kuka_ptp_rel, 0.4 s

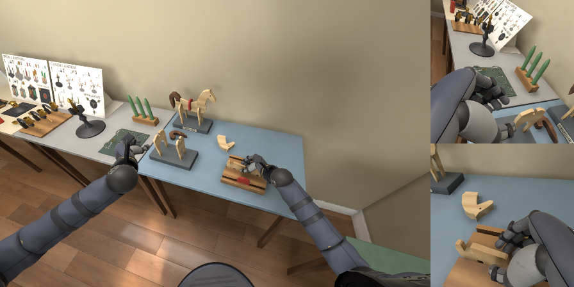R joints 3 26 -18 104 19 -45 63, 544 -169 64, 27 59 -76, 91 -41 0, 24, tips 15 27 124, 21 66 126, 4 66 126, -12 67 122, -28 69 109. L joints 24 47 -46 124 -12 -80 139, 564 237 229, 76 -33 -55, -43 -90 -5, 24, tips 15 -27 124, 21 -67 125, 4 -66 125, -12 -67 122, -27 -69 110. Torso joints 761. Base. Camera 129 -6 691, 67 -6 -74, -8 -100 0

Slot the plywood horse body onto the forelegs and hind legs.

R: PTP_REL {A1 0.13, A2 -0.23, A3 -0.13, A4 -0.22, A5 -0.20, A6 0.03, A7 0.02}
R: GRIP(20.8)
R: SET_thumb({thumb_x 0.9, thumb_y 4.3, thumb_z -0.8})
R: SET_index({index_x 0.0, index_y -2.1, index_z 0.0})
R: SET_middle({middle_x 0.0, middle_y -2.8, middle_z -0.1})
R: SET_ring({ring_x 0.0, ring_y -2.5, ring_z 0.0})
L: GRIP(24.7)
